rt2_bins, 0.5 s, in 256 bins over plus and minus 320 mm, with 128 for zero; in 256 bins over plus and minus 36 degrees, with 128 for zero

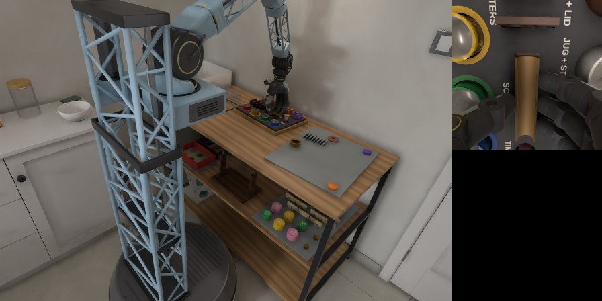R 774 108 840, -1 -1 -100, 99 -13 0, 23, tips 0 -24 176, 30 20 178, 0 22 178, -30 23 178. Base. Camera -413 -721 1499, 59 59 -55, 73 -68 5

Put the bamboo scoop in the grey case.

0 128 128 127 128 128 128 242 128 128 128 128 128 128 128 128 128 128 128 128 128 128 128
